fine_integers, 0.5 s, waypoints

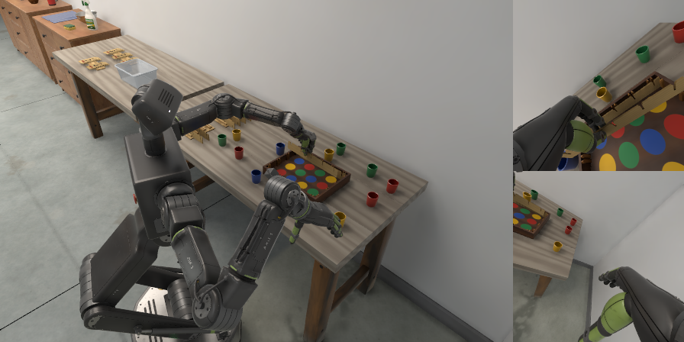R 350 -432 291, 0 0 -100, 100 0 0, 96, tips 15 -12 123, 21 106 124, 4 106 125, -13 107 122, -28 104 102. L 658 135 106, 2 4 -100, -93 -37 -3, 0, tips 15 -40 124, 24 -52 126, 6 -53 125, -11 -43 56, -22 -42 51. Base. Camera -30 -977 1012, 29 73 -62, 93 -38 0
34965,-43217,29115,-22194,-22196,-8,9600,1494,-1203,12306,2111,10564,12424,395,10632,12533,-1254,10668,12163,-2815,10435,10223,65814,13533,10620,-25653,17376,24,0,1489,-4013,12386,2401,-5243,12561,572,-5316,12500,-1053,-4332,5574,-2201,-4153,5131,0,0,0

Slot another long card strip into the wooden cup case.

34933,-43103,29170,-22196,-22202,-4,9600,1492,-1200,12307,2112,10562,12425,393,10631,12533,-1256,10666,12164,-2816,10434,10224,65978,13358,9906,-25637,17374,-49,0,1632,-5525,11792,2182,-4308,12221,531,-4538,12093,-1077,-4368,5544,-2157,-4148,5134,1,26,2
